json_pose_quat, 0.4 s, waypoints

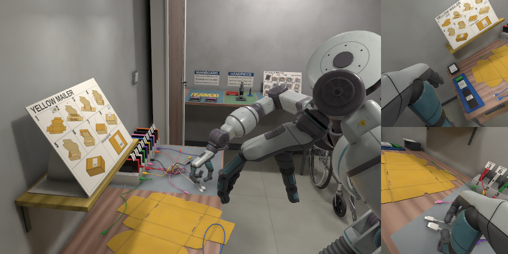R 600 -347 22, -10 22 -97, 94 34 -2, 6, tips 24 39 133, 26 78 136, 9 54 93. L 458 449 479, 0 0 -100, -100 0 0, 119, tips 21 14 152, 30 -130 154, 6 -130 154. Base. Camera 566 998 825, 7 -94 -35, -100 -8 2
{"right": {"position": [0.600, -0.347, 0.022], "rotation": [0.103, -0.570, -0.813, -0.061], "gripper": 0.006, "thumb": [0.024, 0.039, 0.133], "index": [0.026, 0.078, 0.136], "middle": [0.009, 0.054, 0.093]}, "left": {"position": [0.458, 0.449, 0.479], "rotation": [0.000, -0.709, 0.705, 0.000], "gripper": 0.119, "thumb": [0.021, 0.014, 0.152], "index": [0.030, -0.130, 0.154], "middle": [0.006, -0.130, 0.154]}, "base": [0.000, 0.000, 0.000]}

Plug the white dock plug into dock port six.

{"right": {"position": [0.595, -0.338, 0.002], "rotation": [0.106, -0.569, -0.812, -0.067], "thumb": [0.024, 0.038, 0.133], "index": [0.026, 0.077, 0.136]}}
